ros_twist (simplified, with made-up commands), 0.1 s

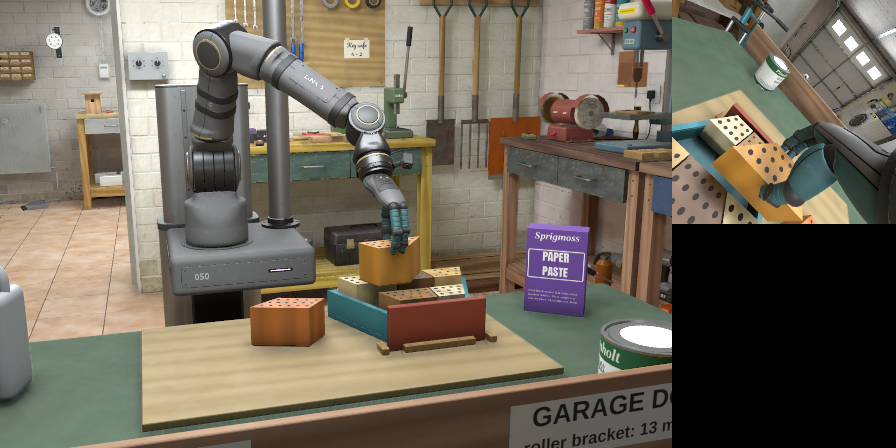R 458 253 1003, 2 0 -100, 100 1 2, 43, tips 13 12 105, 18 67 105, 3 68 106. Base. Camera 1537 -127 1286, -94 25 -21, 26 97 -1

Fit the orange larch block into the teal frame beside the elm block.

twist: {linear: {x: -0.006, y: 0.000, z: -0.021}, angular: {x: -0.09, y: 0.03, z: 0.04}}
gripper: {position: 0.028}
thumb: {thumb_x: 0.000, thumb_y: 0.000, thumb_z: 0.000}
index: {index_x: 0.000, index_y: 0.000, index_z: 0.000}
middle: {middle_x: 0.000, middle_y: 0.000, middle_z: 0.000}
cmd_vel: {linear: {x: 0.000, y: 0.000}, angular: {z: 0.00}}
